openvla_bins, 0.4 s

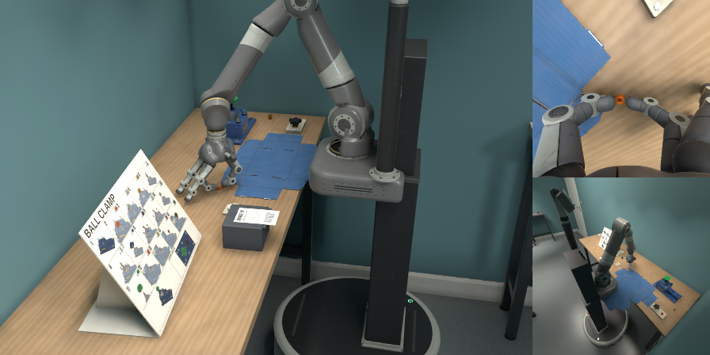R -151 31 2022, 1 89 45, -84 25 -48, 16, tips 0 -21 158, 30 124 157, 0 18 160, -30 124 157. Base. Camera 953, -1 -89 -45

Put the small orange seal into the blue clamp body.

128 128 128 128 128 128 0 128 132 128 128 128 128 128 124 128 128 128 128 128 128 128
